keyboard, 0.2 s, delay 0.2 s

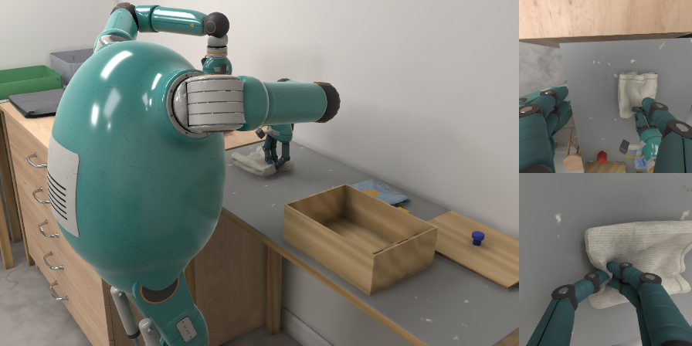R 56 646 1568, -8 99 12, -60 -14 79, 0, tips 0 -5 145, 12 9 146, -12 8 146. L -118 480 1614, 0 100 0, 85 0 52, 105, tips 0 62 146, 12 -60 147, -12 -61 147. Base. Camera 677, 0 40 92, 100 -1 0

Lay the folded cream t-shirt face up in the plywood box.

R> a1 r12 w2 j1
